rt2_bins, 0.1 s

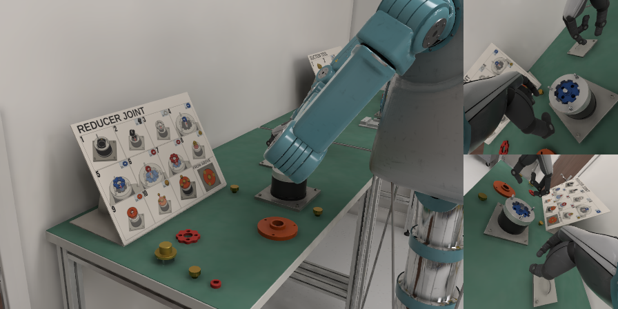R 491 -80 104, 0 0 -100, 25 97 0, 10, tips 16 29 124, 15 65 126, 7 43 74. L 389 115 125, 1 0 -100, -100 -7 -1, 27, tips 16 -18 108, 16 -76 109, 6 -44 74. Base. Camera -364 1022 589, 68 -64 -36, -68 -73 3

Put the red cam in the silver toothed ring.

0 128 128 128 128 128 128 227 128 128 128 128 128 128 128 128 128 121 145 125 128 128 119 189 128 128 128 128 129 128 128 128 128 128 128 128
